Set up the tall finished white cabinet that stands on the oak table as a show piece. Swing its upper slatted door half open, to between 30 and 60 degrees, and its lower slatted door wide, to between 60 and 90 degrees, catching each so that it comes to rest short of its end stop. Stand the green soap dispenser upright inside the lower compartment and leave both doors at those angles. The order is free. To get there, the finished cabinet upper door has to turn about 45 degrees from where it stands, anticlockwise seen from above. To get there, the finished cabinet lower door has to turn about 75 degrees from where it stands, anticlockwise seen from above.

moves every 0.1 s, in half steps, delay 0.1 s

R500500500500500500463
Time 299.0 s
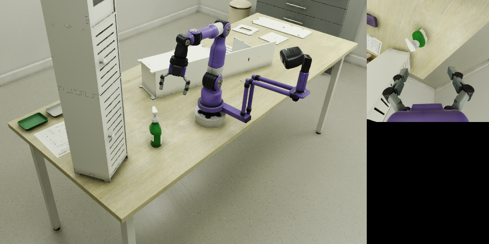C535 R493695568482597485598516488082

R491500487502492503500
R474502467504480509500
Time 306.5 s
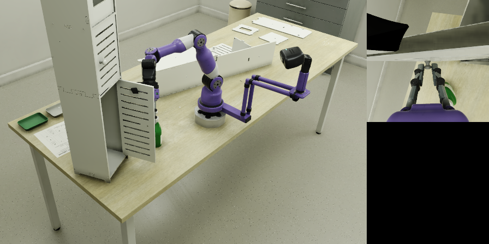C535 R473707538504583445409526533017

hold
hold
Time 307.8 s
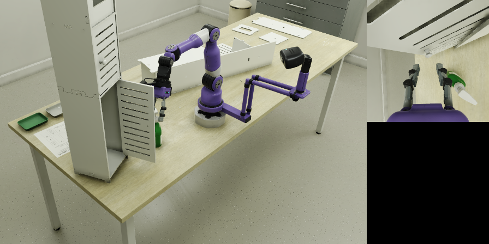C535 R480708541479587456429518569038

R514526495501534512500
R513526501500534514500
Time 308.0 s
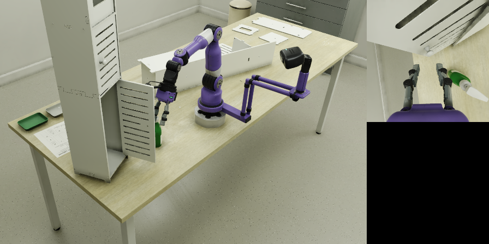C535 R482711541470586460438514577041

R515524507499532516500
R516522513497532517500
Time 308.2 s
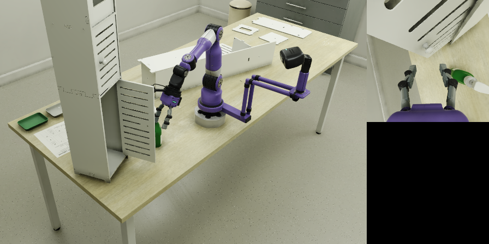C535 R483713541460584464448511585052

R516522518498530518500
R513518525498528521500
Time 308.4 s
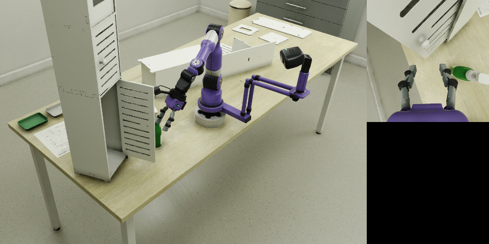C535 R485716543450581469458509590052

R512514531497528524500
R511508536499526526500
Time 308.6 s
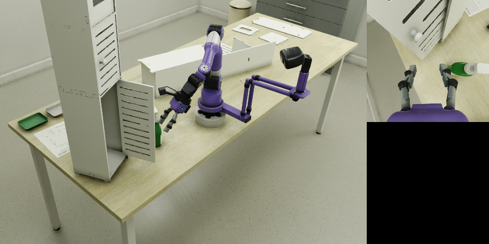C535 R486718546440575474468507594052

R511502539500522527500
R509498543501522529500
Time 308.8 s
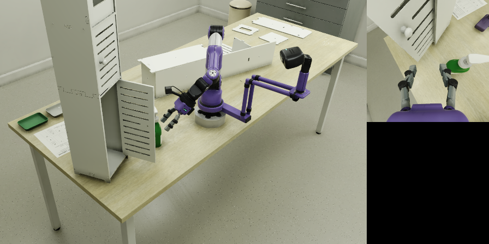C535 R488718550430568479476505597052

R503496545501522529500
R495492545501522529500
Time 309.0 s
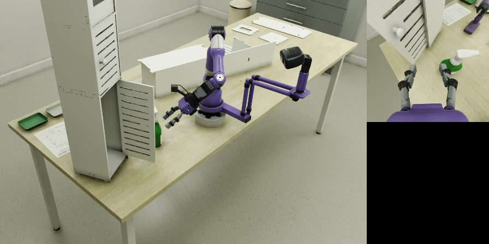C535 R489718555421560485483503599052

R487488544501522529500
R481486543502520530500
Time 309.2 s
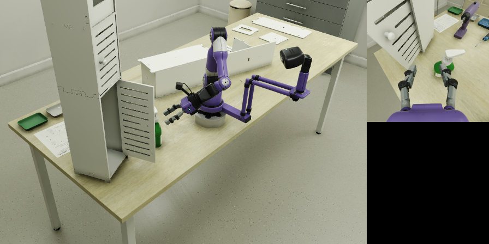C535 R488716560414550491491502600052

R477486541500518532500
R476494535502516530500
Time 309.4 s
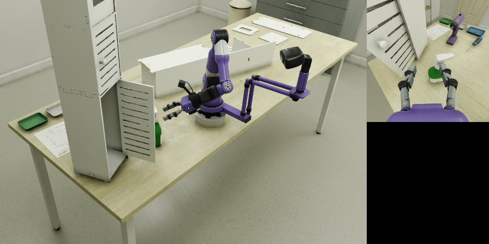C535 R486715564408539498498501600052

R478500528503512528500
R487500516502506516500
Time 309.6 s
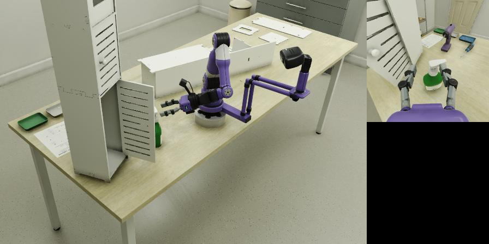C535 R483714568404528503503500600052

hold
R500500500500500500500
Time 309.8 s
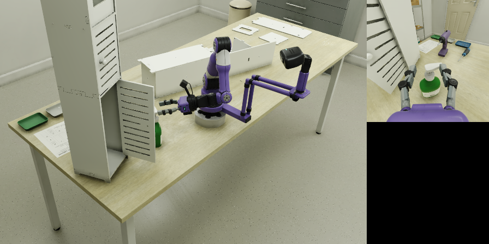C535 R482714569403524505505500600052

R500502500
hold
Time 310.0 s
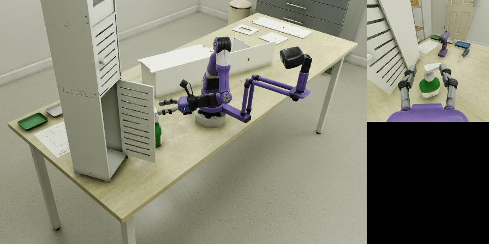C535 R482714569403524504505500600052

R500504500
R498522501
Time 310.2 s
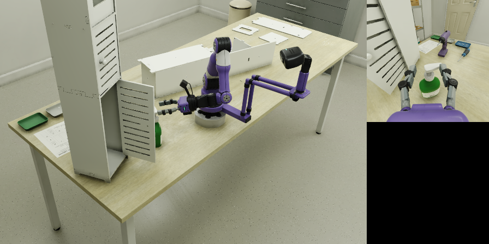C535 R482714569403524504505500600052

R497540502
R492550503
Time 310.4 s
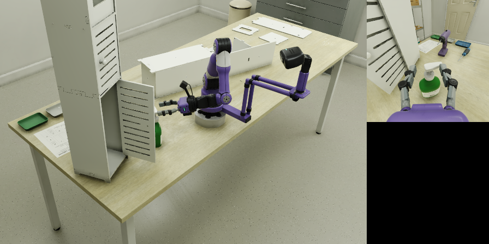C535 R481718569403524504505500600052

R485550503
R480538502
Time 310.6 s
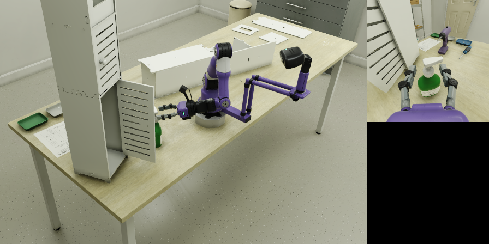C535 R480723570403524504505500600052

R478524501
R487510499
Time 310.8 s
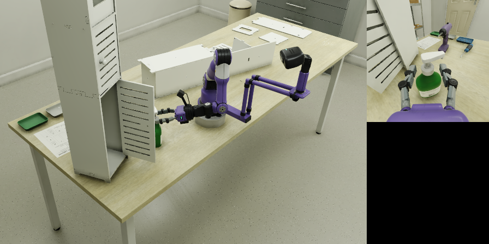C535 R478727570403524505505500600052

R497502500
hold
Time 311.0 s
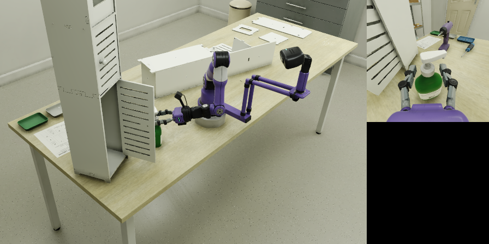C535 R477728570403524505505500600052

R500500500500500500460
R500500500500500500460
R500500500500500500460
hold
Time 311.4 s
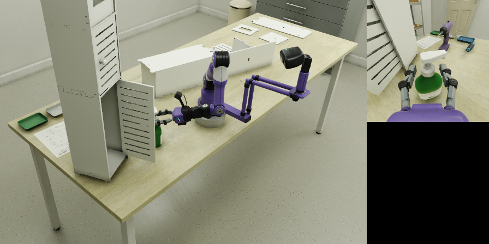C535 R477728570403524504505500600052

hold
R500500500500500500460
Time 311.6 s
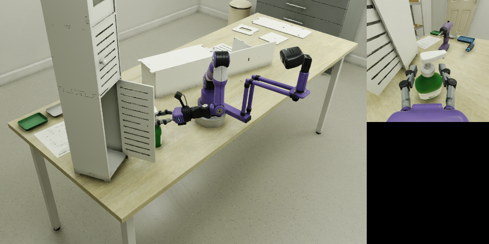C535 R477728570403524504505500600032

R500500500500500500490
R500500500500500500490
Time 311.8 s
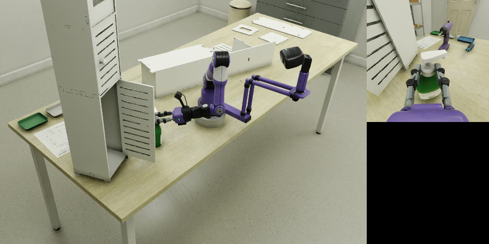C535 R477728570403524504505500600030

R500500500499500498490
hold
R500500500500500500500
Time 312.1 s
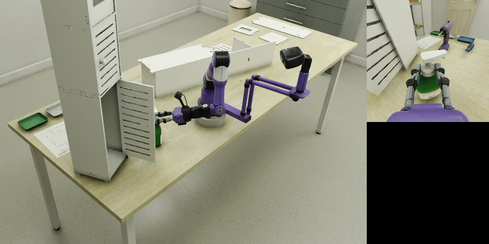C535 R477728570403524504505500600030

hold
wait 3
R505482489500498500500
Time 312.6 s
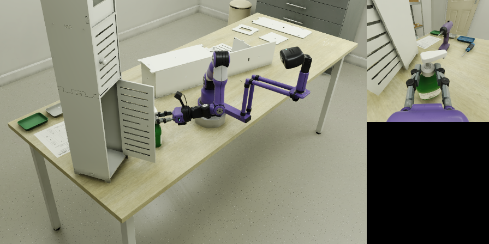C535 R477728570403524504505500600030

R510466473500496500500
R519470444498490501500
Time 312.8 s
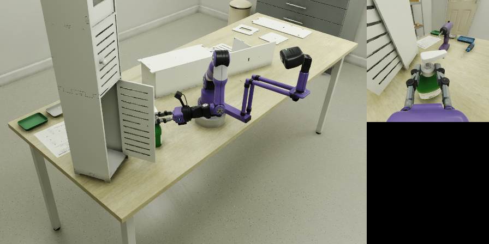C535 R478725568403525504504500600030

R531482419500486503500
R537490407501484502500
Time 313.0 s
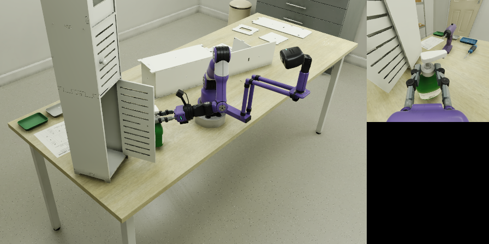C535 R480723561403524500500500600030

R538494404500482500500
R535496401498482501500
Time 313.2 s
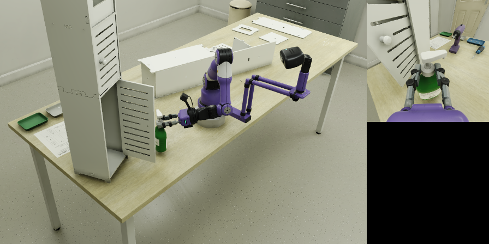C535 R485722550403525494494500600030

R532498401498482501500
R521500399500482500500
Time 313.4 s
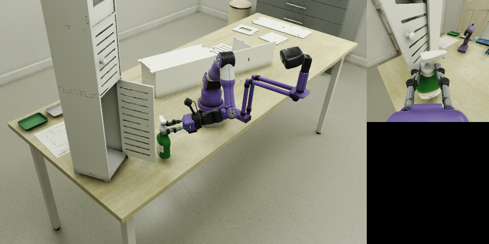C535 R488721539404524488488500599030

R507500399500486500500
R477496409
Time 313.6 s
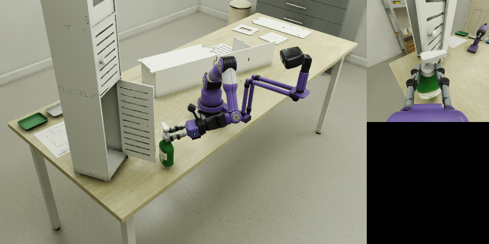C535 R490722528405525483483500598030

R444494425498498501500
R420492449498506501500
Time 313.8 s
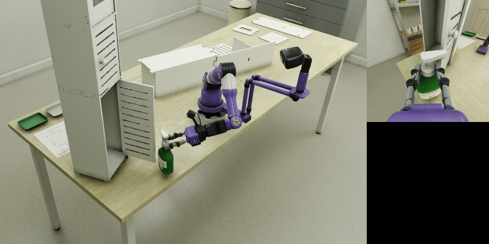C535 R486721519405525482482500598030

R407488470500514503500
R403480481501516502500
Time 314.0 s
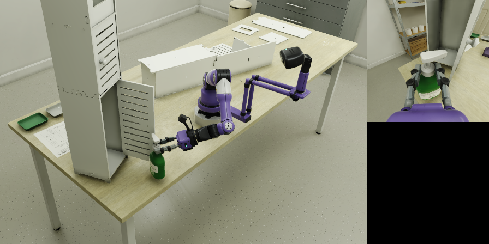C535 R477720514404525486486500599030

R403476488500514500500
R415480502498514501500
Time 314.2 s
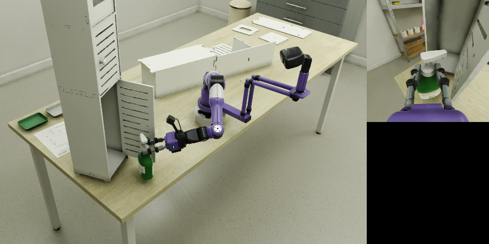C535 R466718512403525493493500600030

R432486514498512501500
R460492513500506500500
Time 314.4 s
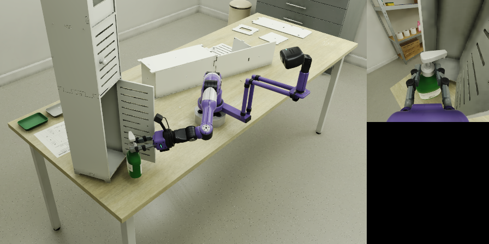C535 R457716513403525498498500600030

R486498505501502502500
hold
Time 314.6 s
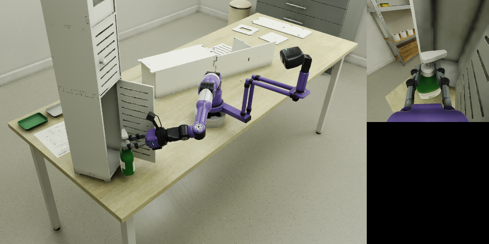C535 R454715514403525500500500600030

hold
R484500512500506500500
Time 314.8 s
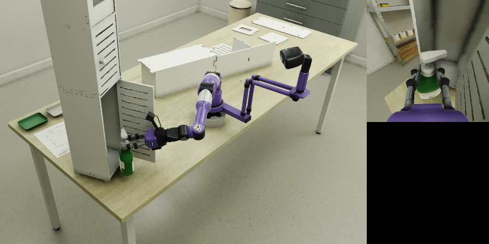C535 R454715514403524500500500600030

R466500524500512500500
R453504534498514501500
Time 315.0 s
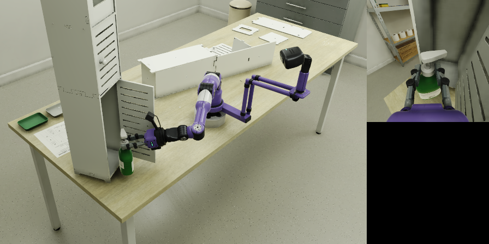C535 R451715516403524503503500600030

R447506540498514501500
R446506538500514500500
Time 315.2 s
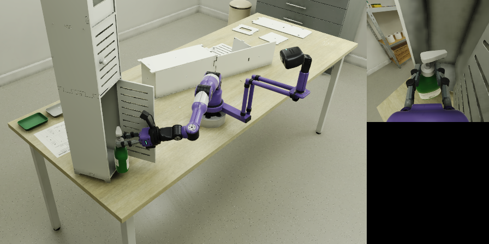C535 R446716520403524508509500600030

R447506533500512500500
R452508522
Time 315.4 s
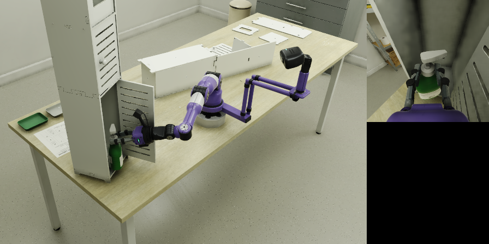C535 R439717524404524513514500599030

R463510509
R480516502
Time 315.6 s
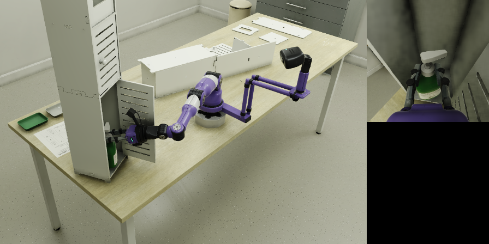C535 R434718526404524515516501599030

R493518500
R499510498
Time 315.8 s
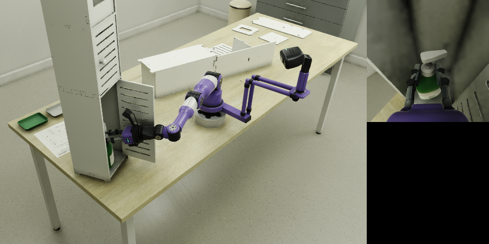C535 R432720526404524515515500599030

hold
hold
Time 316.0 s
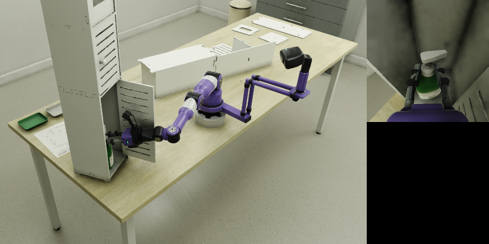C535 R432721526404524515515500599030

hold
R500502500500500500515
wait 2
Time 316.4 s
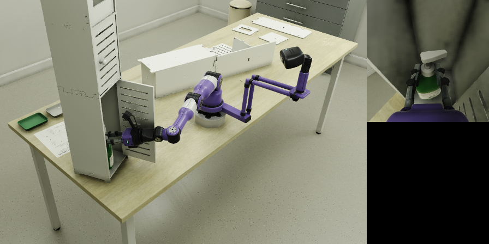C535 R432721526404524515515500599030

hold
hold
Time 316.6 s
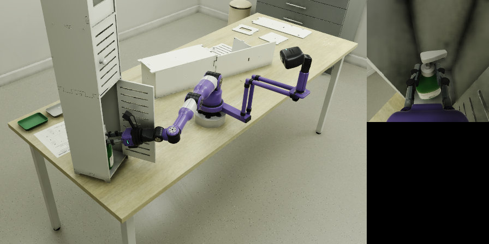C535 R432721526404524515515500599043

hold
hold
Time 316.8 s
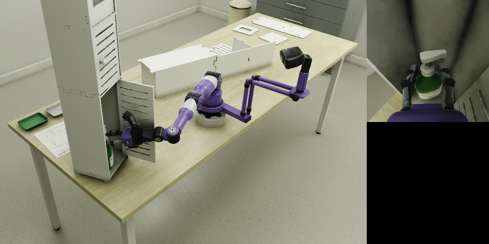C535 R432721526404524515515500599045

hold
R530494494
R557486484497498500500
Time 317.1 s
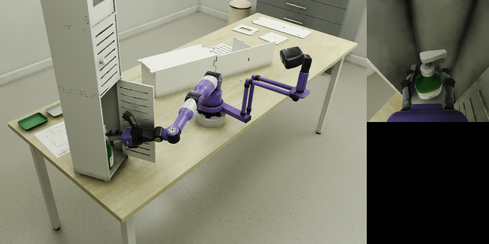C535 R435721525404524515515500599045

R560470464484492499500
R552454446473488497500
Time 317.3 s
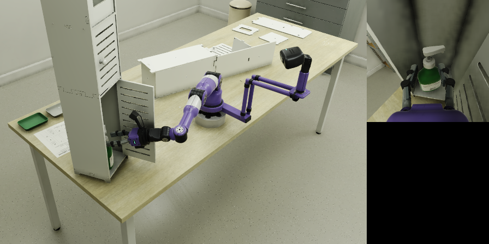C535 R442717522404525510512505599045

R543442440468484493500
R534434444467484494500
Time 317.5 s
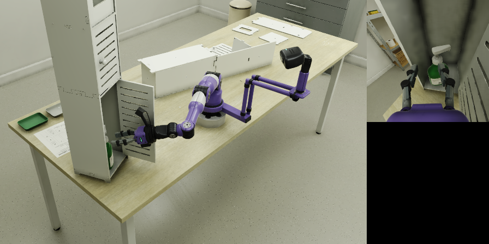C535 R447711515404528502507517598045

R526428454467484494500
R522422462465484493500
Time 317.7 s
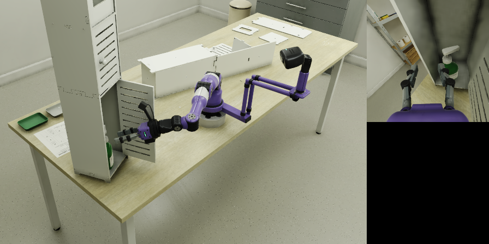C535 R450703510405530492501530596045

R517418468465486493500
R511416475465486493500
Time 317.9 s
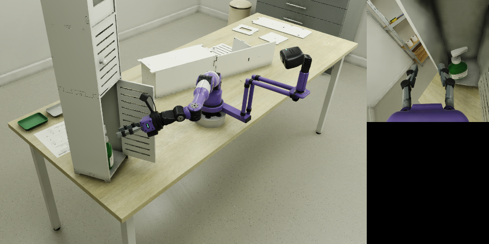C535 R452694506406531483498542591045

R510416480465486493500
R511418485465486493500
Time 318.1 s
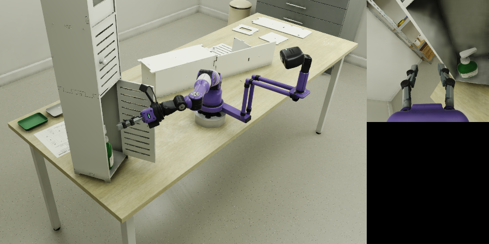C535 R453685504409531474495554584045

R512418489465486493500
R510420497467486492500
